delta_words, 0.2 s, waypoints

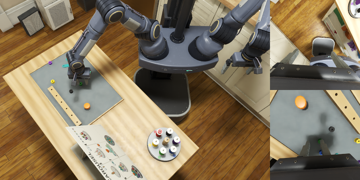R -239 1120 610, 1 100 0, -100 1 0, 34. L 512 890 560, 0 100 0, -100 0 -1, 110. Base. Camera 1185, 4 89 45, 100 -5 0

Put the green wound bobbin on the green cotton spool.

R left 21 down 11 away 14 cw 2 L right 0 B500500500
